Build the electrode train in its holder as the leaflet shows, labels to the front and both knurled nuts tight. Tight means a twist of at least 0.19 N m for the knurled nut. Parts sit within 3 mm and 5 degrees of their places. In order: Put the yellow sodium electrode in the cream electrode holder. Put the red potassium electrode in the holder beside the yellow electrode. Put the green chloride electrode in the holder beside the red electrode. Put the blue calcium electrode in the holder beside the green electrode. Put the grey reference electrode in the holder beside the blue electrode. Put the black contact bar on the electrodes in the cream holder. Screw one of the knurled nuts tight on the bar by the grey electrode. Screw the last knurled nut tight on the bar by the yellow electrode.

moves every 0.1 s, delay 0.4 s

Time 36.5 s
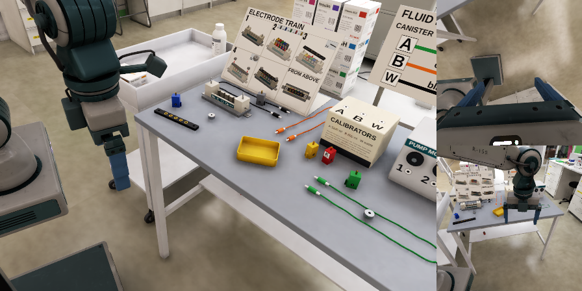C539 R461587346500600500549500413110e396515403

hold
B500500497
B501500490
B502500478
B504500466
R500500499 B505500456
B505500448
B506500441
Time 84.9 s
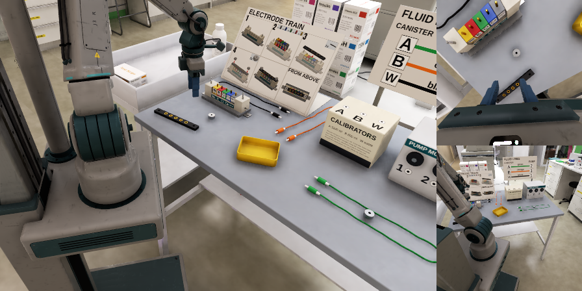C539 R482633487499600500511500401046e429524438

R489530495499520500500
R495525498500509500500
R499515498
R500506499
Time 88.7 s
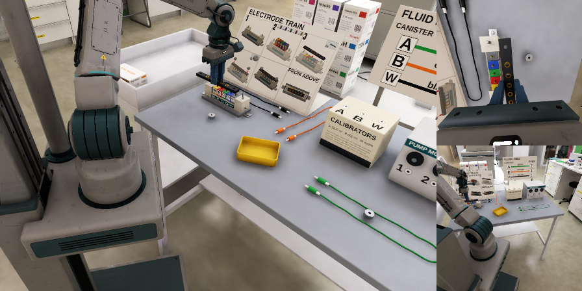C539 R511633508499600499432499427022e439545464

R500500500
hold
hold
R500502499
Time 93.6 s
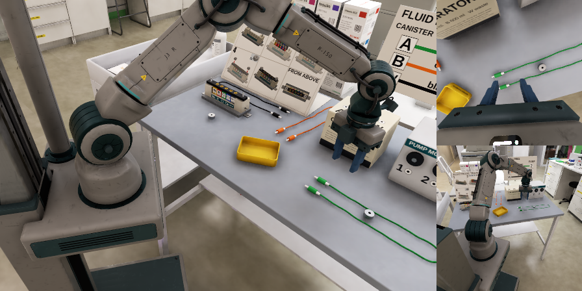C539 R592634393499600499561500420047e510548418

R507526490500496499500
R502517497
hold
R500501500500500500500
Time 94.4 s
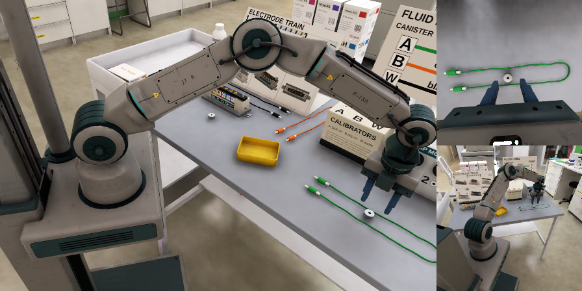C539 R602646379499600499573500432047e522561405

R498518502
R499519501
R499518500
R499514500
R500508500
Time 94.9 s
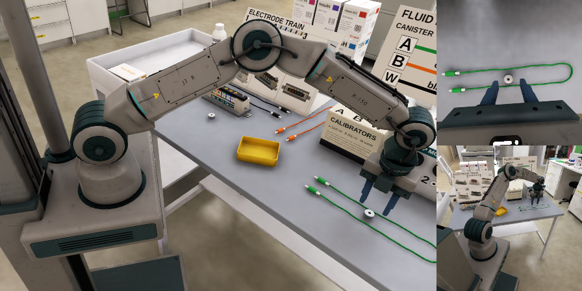C539 R602650380499600499573500432047e523563406

hold
hold
R500499500500500500460
R500499500500500500460
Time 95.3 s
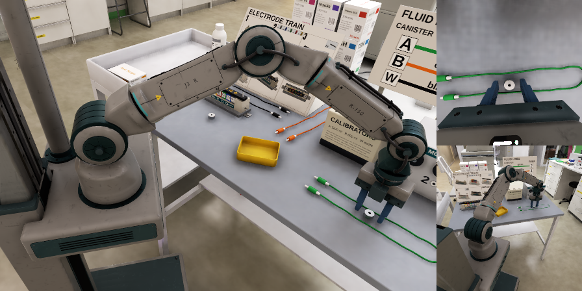C539 R601657380499600499573500432047e524565406

R500500500500500500465
hold
hold
hold
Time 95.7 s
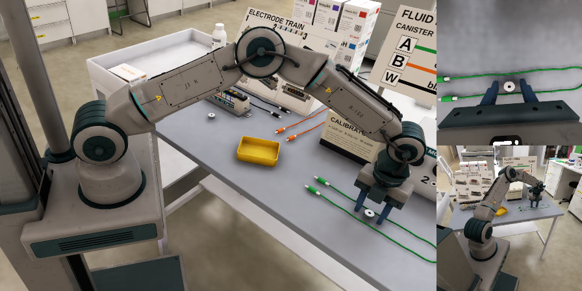C539 R601656380499600499573500432024e524565406

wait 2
R500491500
R500482501
R499472502500499500500
R498467503500498500500e492486504
R496465507500496500500
R493467513500492500500
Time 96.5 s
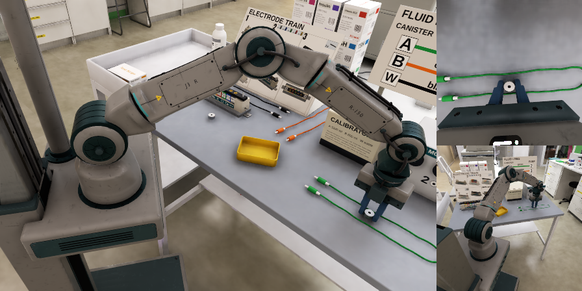C539 R602654380499600499573500432024e523563406

R486473524500485500500
R479479537500478500500
R473487547500471500500
R469494552500467501500e471473522
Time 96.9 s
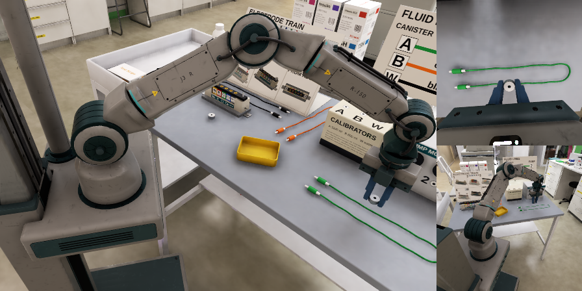C539 R600640382500600499576500435024e519556407

R467498555500466501500e471476521
R467499556500466500500e471478517
R468499555500466500500e472481514
R468498555500466500500
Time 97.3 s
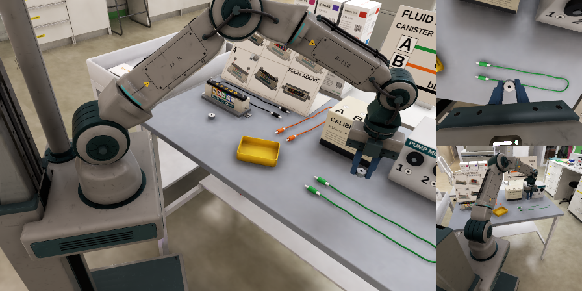C539 R590633398500600500594499467024e507543415

R468498555500466501500
R467498555500466501500
R468499555501466500500
R468499555501466500500e481492511
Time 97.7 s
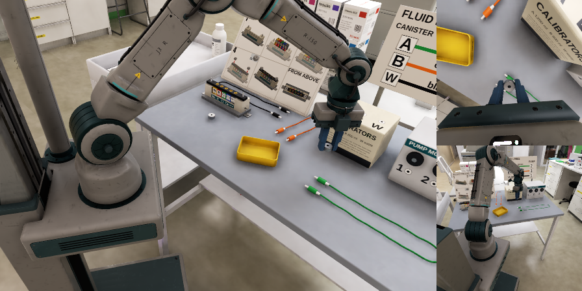C539 R575632422500600499599500517024e495535421

R468498555500466500500
R467499555500466500500
R467499554500466500500
R468499554500466500500
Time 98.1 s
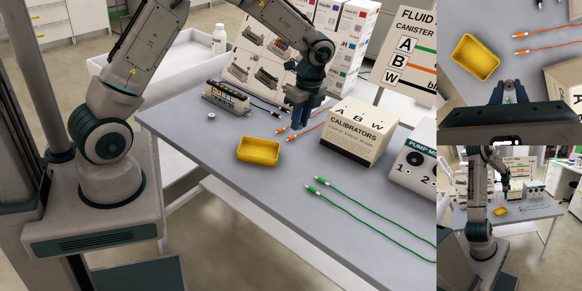C539 R559632448500600500573500568024e486530425

R468498555500466500500
R468499554500466500500e492504516
R471500550501469500500e493506517
R475503543501474500500
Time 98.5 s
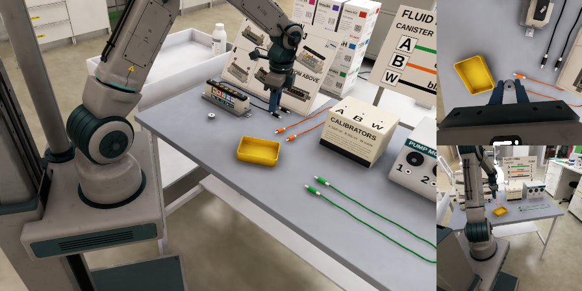C539 R546631468501600499536500593024e480529429

R483506529500482500500
R490508516500489500500
R496505507
R499501502
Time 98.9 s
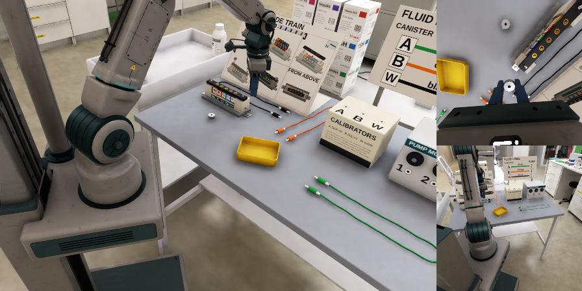C539 R531631492501600500484500599024e477531436

hold
hold
R500503498
R500506497500500501500
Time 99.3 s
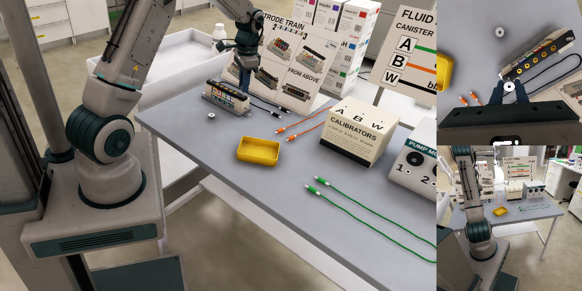C539 R528634497501600500475500597024e477533438

R500508498
R501508500
R500508500
R500507500
R500504499
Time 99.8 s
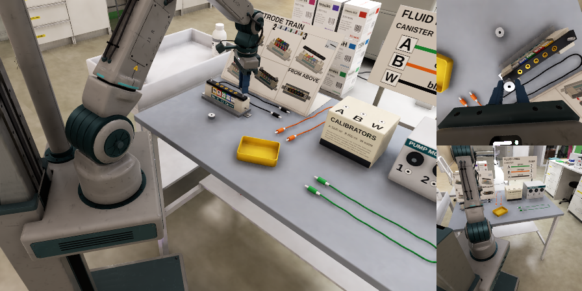C539 R528636496500600500475500597024e478533439

R500501499500500499500
hold
hold
R500501499500524500500
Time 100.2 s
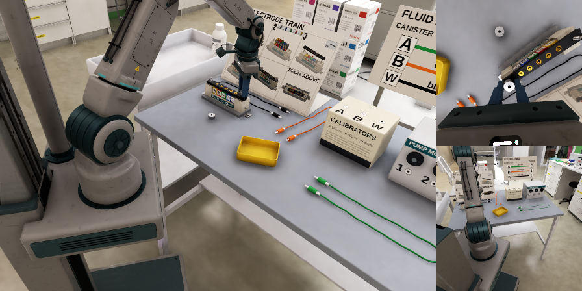C539 R528639496500600500475500597024e479534439

R501500499500548500500
R501500499499557500500e486501514
R500500498499558500500
R500500498499559500500
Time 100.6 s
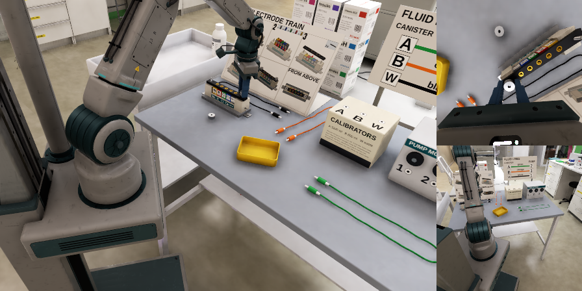C539 R528639496500600500488500599024e478534440

R500500498499559500500
R500500497499558500500e487505514
R499500497499558500500
R499500497499558500500
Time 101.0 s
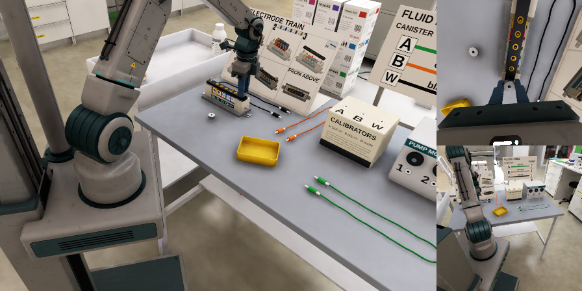C539 R528639496500600500567500574024e473535445

R499500497499559501500
R498500497499559501500e487507515
R498500497499558501500
R498500497499558501500
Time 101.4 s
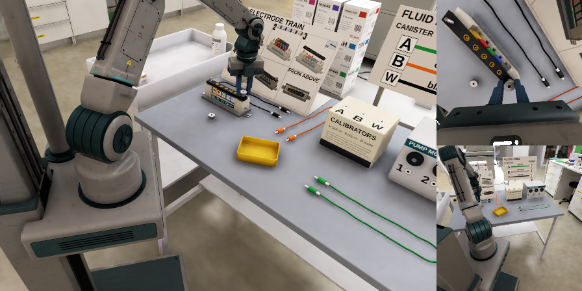C539 R528639496500600500599500487024e467536450

R497500498499558501500
R497500498499558501500e487511515
R497500498500558501500
R497500499500559501500
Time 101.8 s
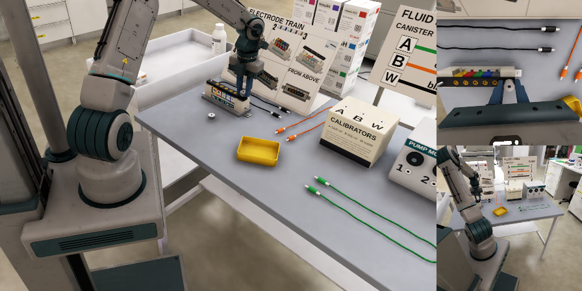C539 R528639496500600500563500422024e462539455

R497500499500559501500e487512515
R497500499500558501500
R498500500500558501500
R498500500500558501500e488515514
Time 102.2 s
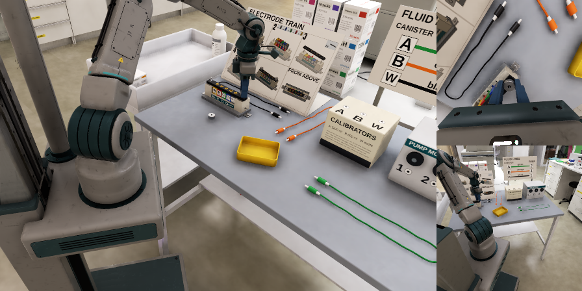C539 R528639496499600500481500402024e457543461

R498500500500558500500
R499500501500558500500
R499500501500558501500e491517514
R499500501500558500500
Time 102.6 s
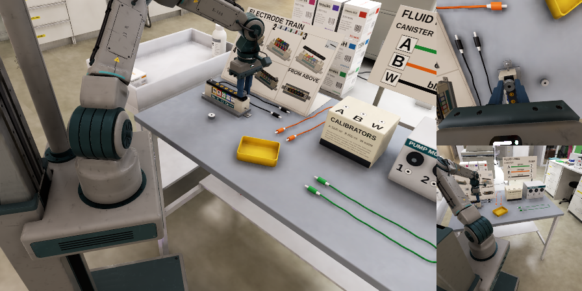C539 R528639496499600501413500451024e451549467

R500500501500554500500
R500500501500534500500
hold
hold
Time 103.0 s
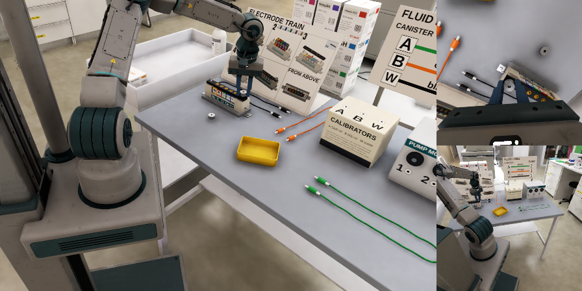C539 R527639496500600501410499544024e447556472

hold
R500500501500500500515
R500500501500500500510
R500501500500499500500
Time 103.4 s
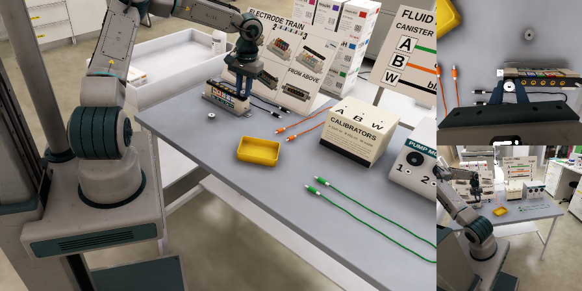C539 R527639496500600501421500561024e446558474

hold
R500500499500487500500e501499499
R500499500500464500500
R500499500500448500500
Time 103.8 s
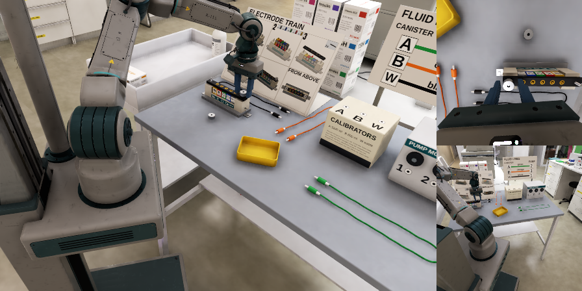C539 R527639497500600501421499561034e446558474

R499499499500443500500e508484489
R499499499499443500500
R499499500499443500500
R500499500500443500500
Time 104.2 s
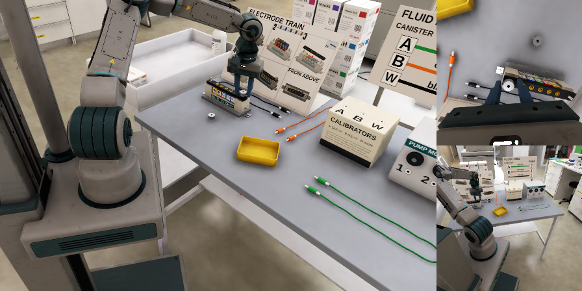C539 R527639497499600501402499520034e448555471

R500499499500442500500e509486487
R499499499500442500500
R499500499500443500500
R501499499500443500500e512489486
